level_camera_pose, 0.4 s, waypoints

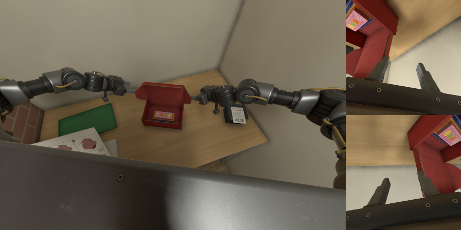R 139 576 463, -40 70 60, -80 6 -60, 62. L -242 575 513, 54 70 47, -61 -6 79, 62. Base. Head 8 60. Camera 1564, 0 87 50, 100 0 0
R535644366460570560420506440062 L439644378554570547439494579062 B500500500 E500500

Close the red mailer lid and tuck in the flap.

R524644370437572529465507406062 L451644379568572512491493599062
